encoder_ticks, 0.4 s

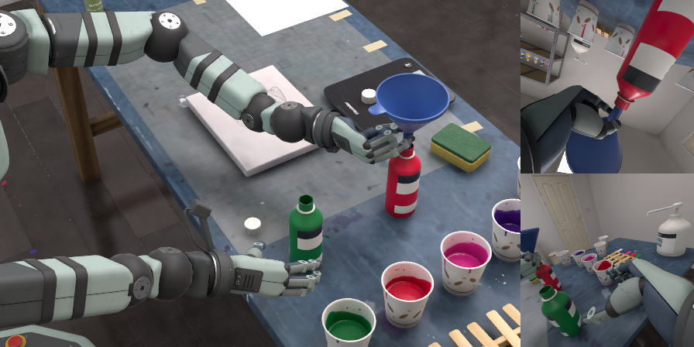R joints 111 27 50 98 1 22 9, 630 18 143, 20 85 -50, 97 -23 0, 78, tips 13 -6 104, 17 85 106, 4 85 106, -10 85 102. L joints 74 45 82 70 -34 9 163, 757 293 174, 89 37 26, -39 92 3, 6, tips 12 -26 104, 13 -51 105, 5 -38 52, -9 -36 47. Torso joints 653. Camera 849 -787 1104, -22 69 -69, 96 27 -3
3314,2357,2616,3158,2054,2299,2151,78,13,-6,104,17,85,106,4,85,106,-10,85,102,2890,2564,2984,2847,1659,2146,3899,6,12,-26,104,13,-51,105,5,-38,52,-9,-36,47,653

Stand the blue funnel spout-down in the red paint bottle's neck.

3314,2356,2616,3158,2054,2299,2151,79,12,-6,104,17,85,106,4,85,106,-10,85,102,2878,2554,2982,2831,1648,2140,3898,0,13,-40,100,15,-38,100,5,-38,53,-9,-36,47,653
